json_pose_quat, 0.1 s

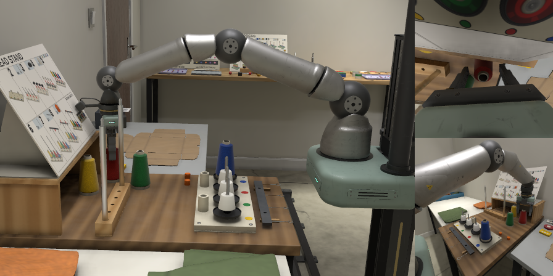R 740 -8 888, 0 1 -100, 25 -97 -1, 71. Camera 442 1478 1353, 1 -96 -27, -100 -1 2
{"arm": {"position": [0.740, -0.008, 0.888], "rotation": [0.004, -0.992, -0.124, -0.001], "gripper": 0.071}}

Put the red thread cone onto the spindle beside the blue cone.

{"arm": {"position": [0.739, -0.008, 0.889], "gripper": 0.038}}
